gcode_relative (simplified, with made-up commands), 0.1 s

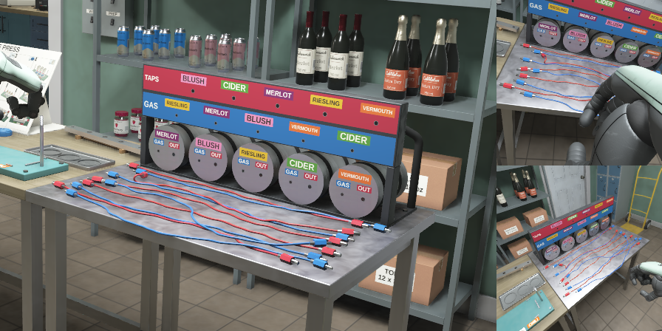R 447 236 242, 11 29 -95, 94 -34 0, 12, tips 22 34 129, 23 79 130, 8 52 90, -13 48 79. Base. Camera -487 -948 558, 81 53 -25, 56 -83 7

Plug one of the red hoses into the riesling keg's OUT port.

G91 G1 X0.0 Y0.0 Z0.0 A0.0 B0.0 C0.0 S12.4
M100 (base) 12.9 0.1 0.6
